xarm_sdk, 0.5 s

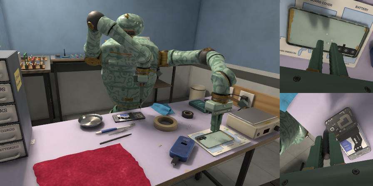R 452 56 101, 1 -1 -100, 100 -9 1, 11. L 691 351 53, 8 1 -100, 40 -92 2, 12. Base. Camera 1282 -34 419, -94 9 -34, 8 100 5
right.set_servo_cartesian([451.9, 56.0, 100.7, 179.4, 0.7, 85.1])
right.set_gripper_position(86)
left.set_servo_cartesian([690.9, 351.3, 53.3, 178.6, -4.6, 23.4])
left.set_gripper_position(96)
base.move(0.0, 0.0, 0.0)

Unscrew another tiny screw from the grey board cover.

right.set_servo_cartesian([452.7, 56.2, 94.7, 179.4, 0.7, 85.1])
right.set_gripper_position(0)
left.set_servo_cartesian([691.1, 350.9, 52.5, 178.7, -4.5, 23.3])
base.move(0.0, -0.1, 0.0)
